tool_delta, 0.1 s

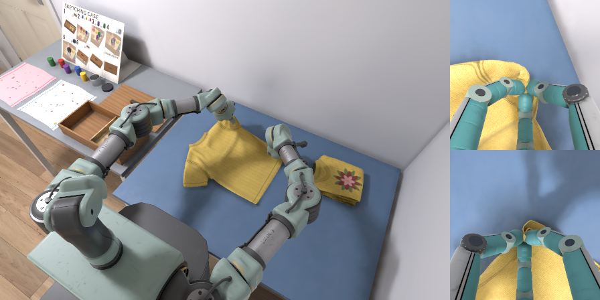R 244 972 725, 22 90 37, -45 43 -78, 2, tips 0 -10 143, 7 4 143, -7 3 143. L 36 927 895, 28 84 47, 42 -55 72, 3, tips 0 10 143, 7 -4 143, -8 -4 143. Base. Camera 1016, 1 79 61, 100 -1 0

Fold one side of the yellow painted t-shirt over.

R500503496501500500511t500518489i477486481m523488481 L502490480502500500511t500483489i477513482m524513482 B500500500
